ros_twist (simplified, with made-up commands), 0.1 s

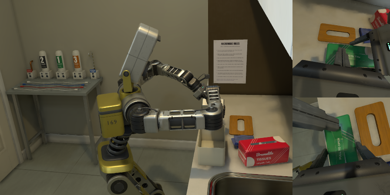R 483 42 89, 21 46 -87, 91 -42 0, 90. L 504 95 132, 60 -38 -70, -54 -84 0, 0. Base. Camera -122 -1470 881, 15 91 -38, 98 -19 -8

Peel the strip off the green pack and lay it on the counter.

right_twist: {linear: {x: 0.000, y: 0.000, z: 0.000}, angular: {x: 0.00, y: 0.00, z: 0.00}}
right_gripper: {position: 0.085}
left_twist: {linear: {x: -0.038, y: -0.013, z: 0.090}, angular: {x: 0.00, y: 0.00, z: 0.00}}
left_gripper: {position: 0.000}
cmd_vel: {linear: {x: 0.000, y: 0.000}, angular: {z: 0.00}}
